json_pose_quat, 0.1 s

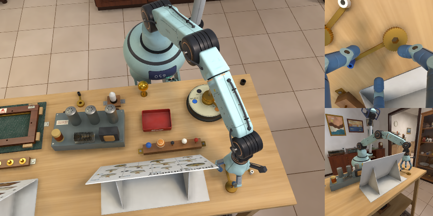R 643 112 64, 3 0 -100, 41 -91 1, 64, tips 0 -40 146, 35 20 146, -35 20 146. Base. Camera 918 -238 1128, -51 14 -85, 26 96 0
{"arm": {"position": [0.643, 0.112, 0.064], "rotation": [0.004, 0.978, 0.208, 0.016], "gripper": 0.064, "thumb": [0.000, -0.040, 0.146], "index": [0.035, 0.020, 0.146], "middle": [-0.035, 0.020, 0.146]}, "base": [0.000, 0.000, 0.000]}

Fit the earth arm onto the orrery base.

{"arm": {"position": [0.675, 0.110, 0.050], "rotation": [0.007, 0.984, 0.174, 0.025]}}
